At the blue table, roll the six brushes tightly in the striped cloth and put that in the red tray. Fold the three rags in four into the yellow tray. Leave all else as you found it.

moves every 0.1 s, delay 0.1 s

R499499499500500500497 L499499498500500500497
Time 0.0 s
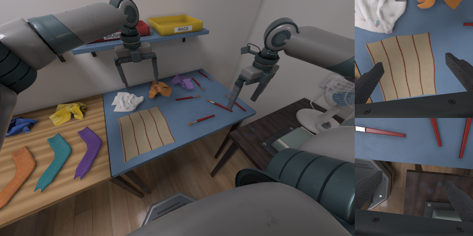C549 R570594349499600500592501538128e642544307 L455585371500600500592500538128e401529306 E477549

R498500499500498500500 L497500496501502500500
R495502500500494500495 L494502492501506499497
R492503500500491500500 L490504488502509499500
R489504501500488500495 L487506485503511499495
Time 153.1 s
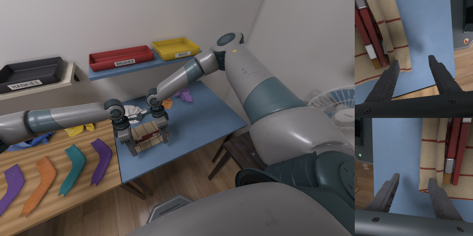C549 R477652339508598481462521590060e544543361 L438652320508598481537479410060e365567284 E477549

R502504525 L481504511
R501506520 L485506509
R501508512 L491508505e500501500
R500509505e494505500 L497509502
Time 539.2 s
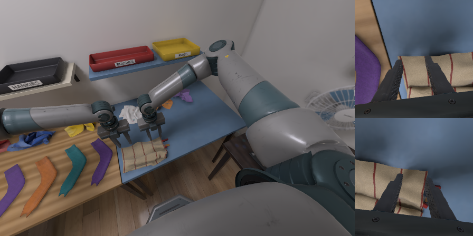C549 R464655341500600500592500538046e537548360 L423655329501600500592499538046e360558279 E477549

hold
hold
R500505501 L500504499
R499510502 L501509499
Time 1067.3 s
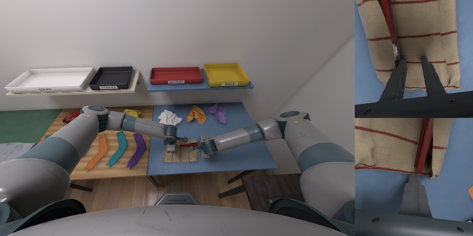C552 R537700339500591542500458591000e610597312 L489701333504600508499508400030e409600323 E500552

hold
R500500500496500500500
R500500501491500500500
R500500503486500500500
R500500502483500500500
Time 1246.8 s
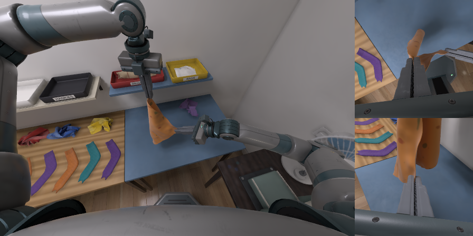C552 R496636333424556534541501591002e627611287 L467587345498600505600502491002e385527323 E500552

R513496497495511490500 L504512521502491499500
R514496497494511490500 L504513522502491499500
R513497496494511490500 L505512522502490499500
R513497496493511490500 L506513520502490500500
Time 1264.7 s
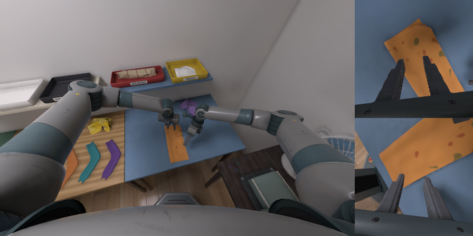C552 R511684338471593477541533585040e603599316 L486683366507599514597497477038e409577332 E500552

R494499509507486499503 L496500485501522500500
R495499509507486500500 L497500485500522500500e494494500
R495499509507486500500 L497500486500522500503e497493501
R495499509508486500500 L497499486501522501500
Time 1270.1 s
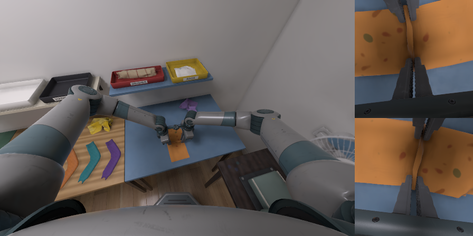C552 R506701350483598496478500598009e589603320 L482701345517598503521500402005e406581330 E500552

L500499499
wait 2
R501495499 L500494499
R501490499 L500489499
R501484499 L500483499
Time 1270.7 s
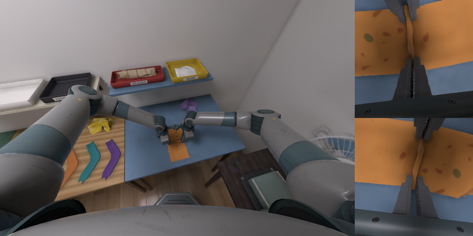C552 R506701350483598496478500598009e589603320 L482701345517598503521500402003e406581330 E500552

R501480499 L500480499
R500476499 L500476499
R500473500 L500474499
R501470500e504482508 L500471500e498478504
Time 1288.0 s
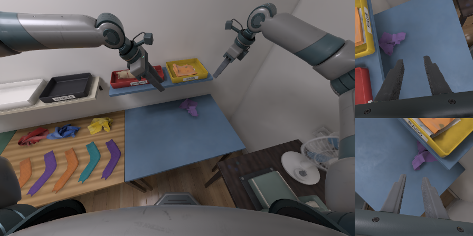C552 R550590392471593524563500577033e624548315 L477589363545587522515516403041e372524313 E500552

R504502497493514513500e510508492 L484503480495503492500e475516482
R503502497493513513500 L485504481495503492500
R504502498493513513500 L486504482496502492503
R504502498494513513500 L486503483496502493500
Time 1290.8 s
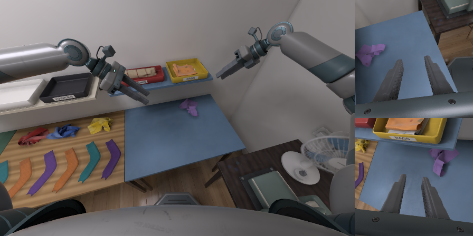C552 R554593391444579524581546538033e636558304 L463592347566575506509500400044e349541293 E500552

R500514498e498515502 L500514498e501514501
R500519499e498520502 L500519499e501520501
R500523499e498525502 L500523499e501525501
R500527499e498529502 L500528499e501529502
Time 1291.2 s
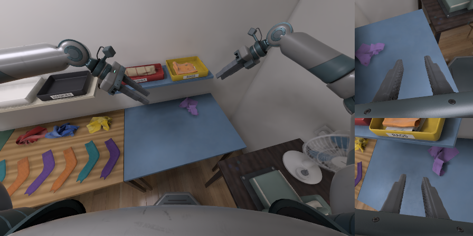C552 R554593391444579524581546538033e636557304 L463592347566575506509500400044e349540293 E500552

R500531499e498531501 L500532499e501531502
R500532498e498531501 L500533499e501531502
R500529498e498529502 L500530498e501529501
R500526498e498528502 L500526498e501528501
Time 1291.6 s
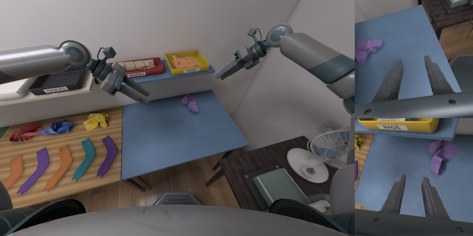C552 R554594391444579524581546538033e636558304 L463594347566575506509500400044e349541294 E500552

R500526499e498528502 L500526498e501528501
R499527499e498529502 L500526499e501528501
R499527499e498529502 L500526499e501528502
R499526499e498528502 L500526499e501528502
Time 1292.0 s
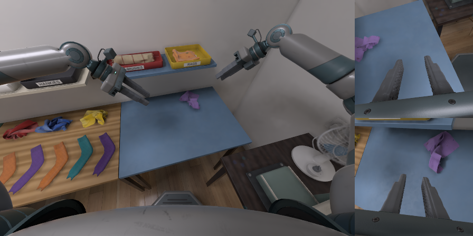C552 R554594391444579524581546538033e636558304 L463594347566575506509500400044e349541294 E500552

R500524499e498526502 L500524499e501527501
R500524499e498526502 L500524499e501527501
R500526499e498528502 L500526499e501528501
R500527498e498529502 L500527499e501528501
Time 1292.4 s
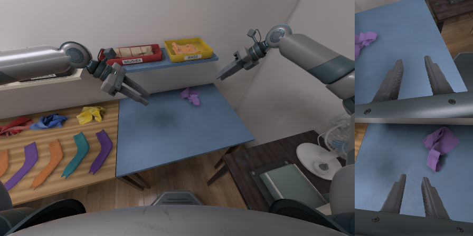C552 R554594391444579524581546538033e636558304 L463594347566575506509500400044e349541294 E500552

R500526499e498528502 L500527499e501528501
R500526499e498528502 L500526499e501528501
R500526499e498528502 L500526499e501528501
R500526498e498528502 L500526499e501528501
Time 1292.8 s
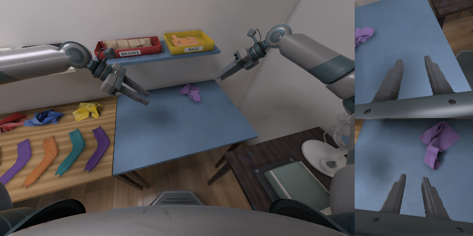C552 R554594391444579524581546538033e636558304 L463594347566575506509500400044e349541294 E500552

R500525499e498528502 L500526499e501528501
R500525499e498528502 L500526499e501528501
R500526499e498528502 L500526499e501528501
R500524499e498527502 L500524499e501527501
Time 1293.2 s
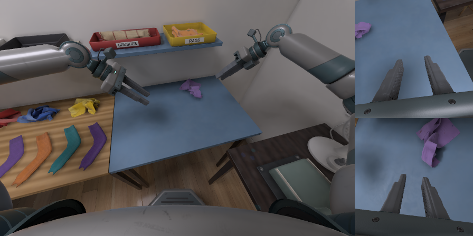C552 R554594391444579524581546538033e636558304 L463594347566575506509500400044e349541294 E500552

R500520499e498525502 L500520499e501525501
R500514499e498520501 L500514499e501518501
R500509499 L500509498e500513501
Le500506501
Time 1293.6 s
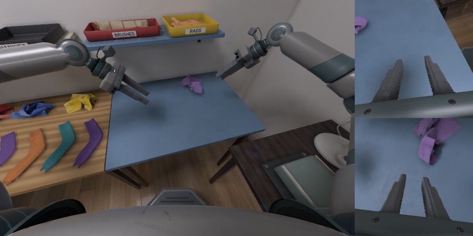C552 R554593391444579524581546538033e636557304 L463592347566575506509500400044e349540294 E500552

hold
hold
hold
R500506506500500504500
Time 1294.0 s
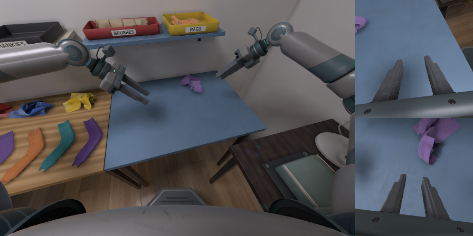C552 R554593391444579524581546538033e635558304 L463592347566575506509500400044e349541294 E500552

R500513513499500507500
R501521520498501511500
R501524525498501513500
R501527527498502514500
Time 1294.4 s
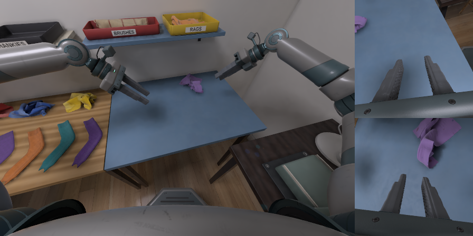C552 R554598397437574523576554537033e634562306 L463592347566575506509500400044e349541294 E500552

R500527528499502514500
R498526527499502513500
R496524526499501512500
R494522524499501511500
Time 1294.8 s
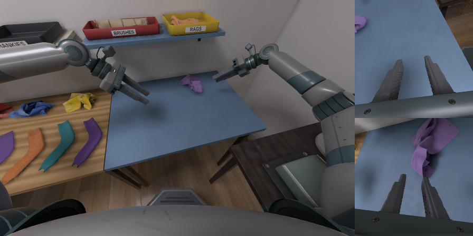C552 R554608407425562522566567534033e628572309 L463592347566575506509500400044e349541294 E500552

R491521523499501510500
R489519521499501509500
R486518520499501509500
R486517518499501508500
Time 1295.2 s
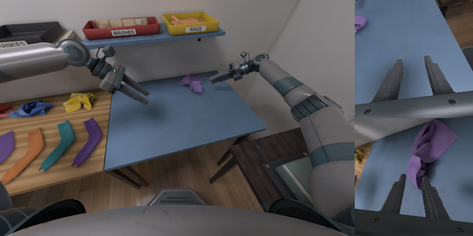C552 R551615415418553522557575533033e618579315 L463592347566575506509500400044e349541293 E500552

R486516517499501507500
R488513514499501506500
R490509511500501505500
R494505505
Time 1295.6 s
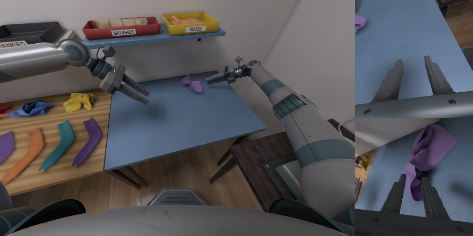C552 R547621422413545522550581531033e606584321 L463592347566575506509500400044e349541293 E500552

hold
hold
R501499499
hold
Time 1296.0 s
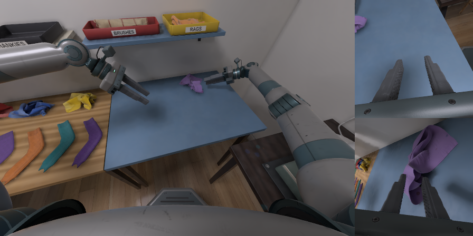C552 R546622423413544522549582531033e603585323 L463592347566575506509500400044e349541293 E500552

R500499499
R499499499
R493501499
R487503501
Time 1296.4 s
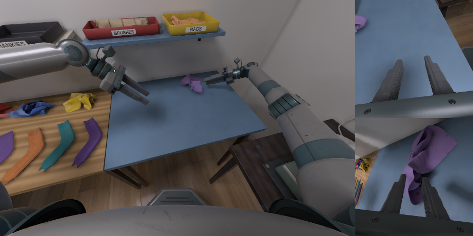C552 R546623423413544522549581531033e603584323 L463592347566575506509500400044e349541293 E500552

R482505502e486499508
R480505502
R481505502
R483505502500500500497
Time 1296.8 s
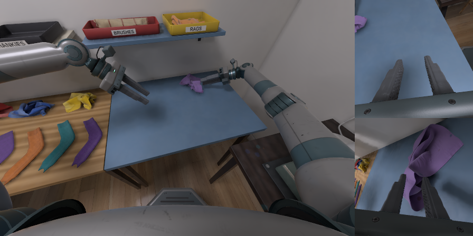C552 R539624424413544522549581531033e600584324 L463592347566575506509500400044e349541293 E500552

R485506502 L501499499
R486506502
R489505501
R491503500
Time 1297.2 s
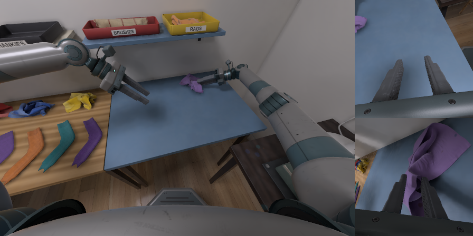C552 R534627426413544522549582531030e595585326 L464592347566575506509500400044e349541293 E500552

R495501500
hold
hold
hold
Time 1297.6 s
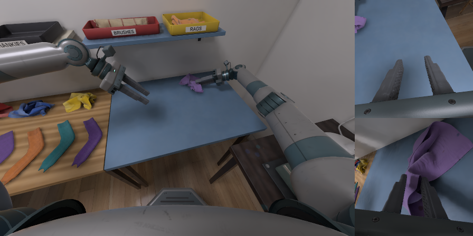C552 R532628426413544522549581531030e593586327 L464592347566575506509500400044e349541294 E500552

hold
R500498498500500500470
hold
hold
hold
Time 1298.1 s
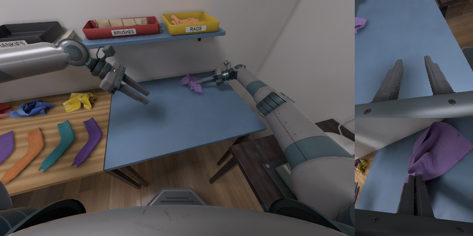C552 R532628426413544522549581531002e593586327 L464592347566575506509500400044e349541294 E500552

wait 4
R502492497500500499500
R503485496500501498500
R505477495501501497500
R506474494501501497500
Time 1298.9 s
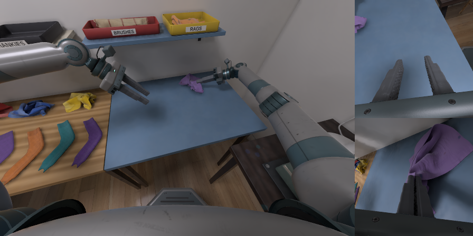C552 R533625426414545523551581531002e595585326 L464592347566575506509500400044e349541293 E500552

R506472493501501496500
R505471492500501496500
R504470491501501495500e519480497
R504469488501501494500e521478495
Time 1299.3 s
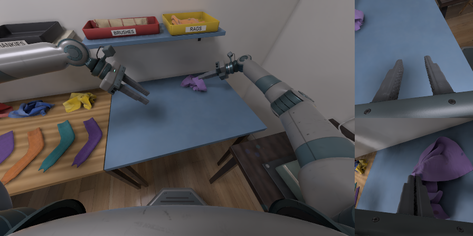C552 R534615424417550524555578530002e604581324 L464592347566575506509500400044e349541293 E500552

R503470483501501492500
R503469480501501492500
R503469477500501491500
R504470476500501491500
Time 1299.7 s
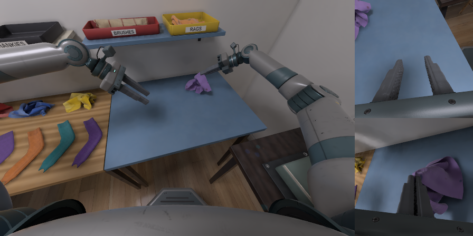C552 R535604418422557527563572531002e613573320 L464592347566575506509500400044e349541294 E500552

R503472475500501490500
R503475475500502490500
R502478474499502490500
R501481474499503490500
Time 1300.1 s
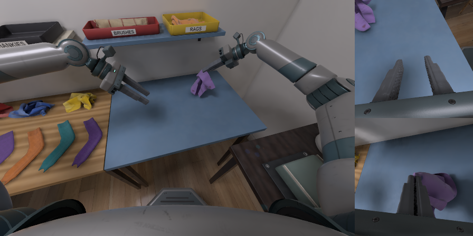C552 R536595410431566528572563529002e621564317 L464592347566575506509500400044e349541294 E500552

R499483473497503489500e508472495
R498483472497504488500
R497484471496505488500
R496486470495505487500
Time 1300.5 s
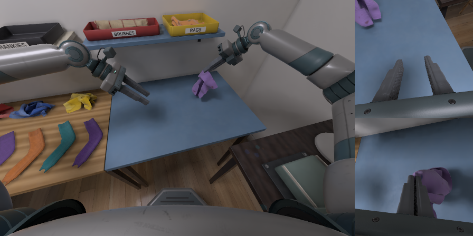C552 R536590400442576529581553524002e625555314 L464593347566575506509500400044e349541294 E500552

R495487470494506488500
R495488471494506488500
R495490471494506488500
R494490472494506489500 L500499499
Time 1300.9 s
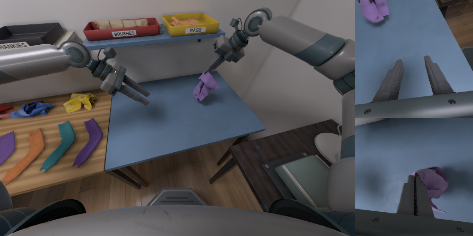C552 R534586390456585527590542514002e625546315 L464593347566575506509500400044e349541294 E500552

R494491472495507489500
R493492472494507489500e484477508
R492492472494508489500e481475509
R490493472493508489500
